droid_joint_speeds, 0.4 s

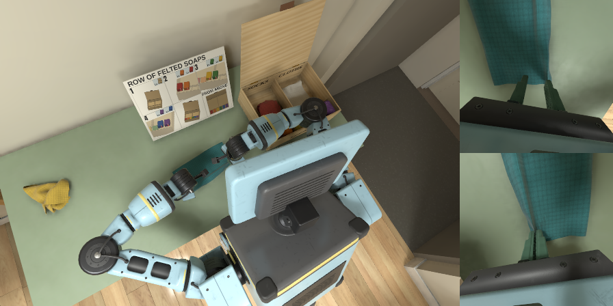R joints 127 17 -98 111 90 -82 -6, 424 -17 847, 4 1 -100, 99 15 4, 2. L joints 138 52 -109 132 -90 78 158, 402 210 857, 6 0 -100, -98 17 -6, 34. Torso joints 339. Base. Camera 225 214 1868, 22 -23 -95, -48 -87 10

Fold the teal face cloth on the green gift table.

[0.07, -0.01, 0.02, -0.05, 0.09, -0.02, -0.03, 0.95, -0.01, 0.00, -0.01, 0.00, -0.01, -0.01, 0.00, 0.69, 0.005, 0.000, 0.000, 0.000]
